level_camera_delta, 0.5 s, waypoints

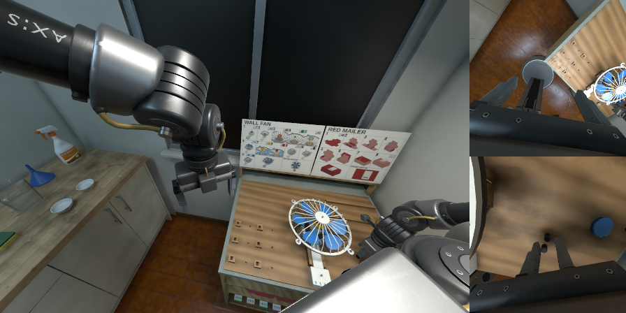R 543 728 257, 1 100 0, 94 -1 33, 28. L -67 335 245, 0 100 0, 93 0 37, 110. Base. Head -22 39. Camera 1637, 0 63 78, 100 0 0

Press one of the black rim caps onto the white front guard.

R499533500499500501500 B500500500
